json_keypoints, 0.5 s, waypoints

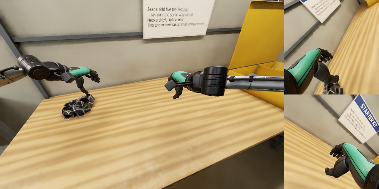R 576 -65 1037, 40 12 -91, 87 26 42, 50, tips 14 14 124, 21 79 125, 4 79 125, -13 80 121, -28 82 109. L 566 329 1044, 35 -1 -94, -90 29 -33, 65, tips 15 -8 125, 21 -88 125, 4 -88 125, -12 -87 121, -27 -87 110. Base. Head 8 26. Camera 157 13 1293, 82 13 -56, 14 -99 -2
{"right": {"points": [527.9, -79.3, 1145.9, 545.4, -74.2, 1022.3, 606.4, -56.0, 1051.4], "thumb": [14.5, 14.2, 124.4], "index": [21.1, 79.2, 125.5], "middle": [3.7, 79.2, 125.3], "ring": [-12.9, 79.8, 121.4], "little": [-27.8, 81.8, 109.4]}, "left": {"points": [524.5, 329.9, 1156.4, 527.8, 341.5, 1029.6, 604.2, 316.6, 1058.0], "thumb": [14.9, -7.5, 124.5], "index": [21.4, -87.5, 125.4], "middle": [4.0, -88.0, 125.3], "ring": [-12.2, -86.6, 121.3], "little": [-27.0, -86.9, 109.9]}, "base": [0.0, 0.0, 0.000], "head": [0.141, 0.453]}

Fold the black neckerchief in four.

{"right": {"points": [528.0, -79.3, 1145.9, 545.4, -74.2, 1022.2, 606.5, -56.0, 1051.5], "thumb": [14.5, 14.0, 124.4], "index": [21.1, 79.4, 125.5], "ring": [-12.8, 79.9, 121.3], "little": [-27.8, 82.0, 109.3]}, "left": {"points": [538.0, 361.4, 1127.0, 554.9, 393.4, 1006.9, 613.7, 354.9, 1027.2], "thumb": [14.9, -15.3, 124.6], "index": [21.2, -81.2, 125.4], "middle": [4.0, -83.6, 125.3], "ring": [-12.2, -79.6, 121.3], "little": [-27.9, -81.6, 108.9]}}
